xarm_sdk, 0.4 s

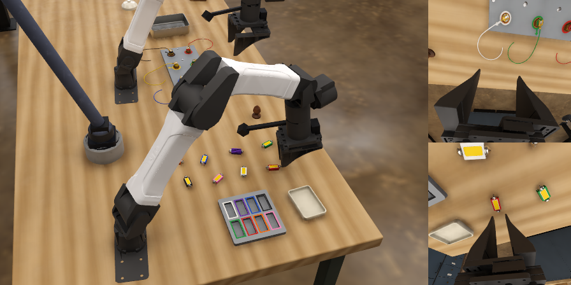R 450 -129 29, 17 3 -98, 6 100 4, 23. L 397 294 114, -3 1 -100, -4 100 1, 75. Camera 141 -929 866, 12 72 -68, 99 -15 1
right.set_servo_cartesian([449.8, -128.8, 28.8, 177.9, 10.0, 176.2])
right.set_gripper_position(262)
left.set_servo_cartesian([397.0, 293.8, 114.2, 179.5, -1.5, -177.9])
left.set_gripper_position(850)

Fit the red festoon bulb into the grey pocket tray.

right.set_servo_cartesian([448.3, -130.0, 18.1, 178.8, 8.8, 175.5])
